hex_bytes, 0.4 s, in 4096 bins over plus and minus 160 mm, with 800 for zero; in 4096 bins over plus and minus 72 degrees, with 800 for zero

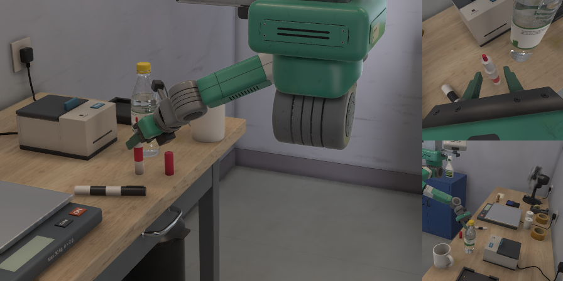R -178 633 1591, -55 63 54, 70 0 71, 48. Camera 723, 0 37 93, 100 1 0

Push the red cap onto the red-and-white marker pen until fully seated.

6C68316927FF7EC7FF904
